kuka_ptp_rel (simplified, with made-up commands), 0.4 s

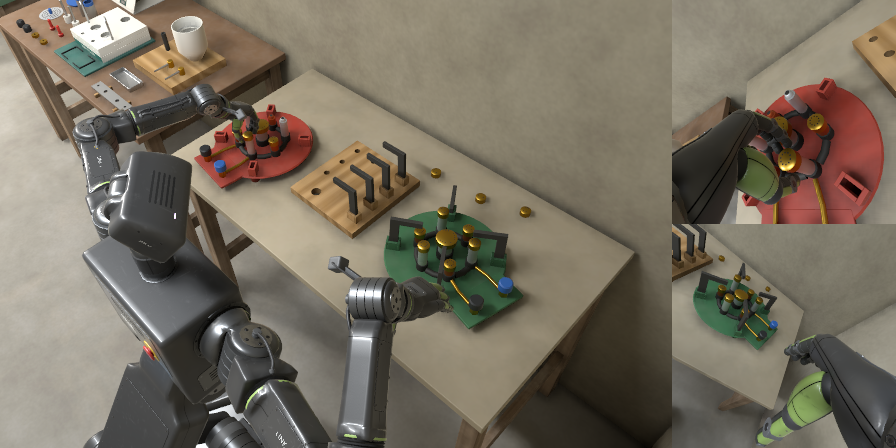R joints 62 107 -22 133 -76 82 -145, 297 -360 1154, 1 0 -100, 100 -1 1, 96, tips 15 -12 123, 21 106 124, 4 106 125, -13 107 122, -28 104 102. L joints 85 75 -90 87 70 -53 33, 538 488 941, 1 0 -100, -97 -23 -1, 35, tips 14 -23 124, 24 -73 125, 6 -72 125, -10 -42 57, -22 -41 52. Torso joints 407. Base. Camera -151 -711 2082, 42 50 -76, 72 -69 -6

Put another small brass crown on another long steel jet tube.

R: PTP_REL {A1 0.05, A2 0.05, A3 -0.07, A4 0.00, A5 0.02, A6 -0.04, A7 -0.04}
L: PTP_REL {A1 0.71, A2 0.08, A3 0.54, A4 0.12, A5 0.40, A6 -1.17, A7 -0.48}
L: GRIP(36.2)
L: SET_thumb({thumb_x 0.9, thumb_y -0.3, thumb_z -0.1})
L: SET_index({index_x 0.1, index_y 0.9, index_z -0.1})
L: SET_ring({ring_x -0.6, ring_y -1.0, ring_z 3.8})
L: SET_little({little_x 0.3, little_y 0.3, little_z 4.8})
